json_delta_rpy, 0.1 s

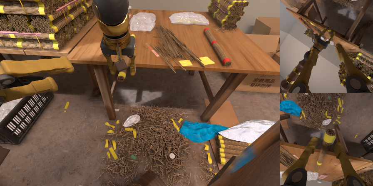R 482 -265 19, 20 -20 -96, 71 71 0, 50. L 402 -66 137, 31 -87 -39, 50 50 -71, 54. Head -40 44. Camera 147 -53 297, 54 -46 -70, -64 -77 1

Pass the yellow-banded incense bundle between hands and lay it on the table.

{"right": {"position": {"x": 0.0, "y": 0.0, "z": 2.2}}}
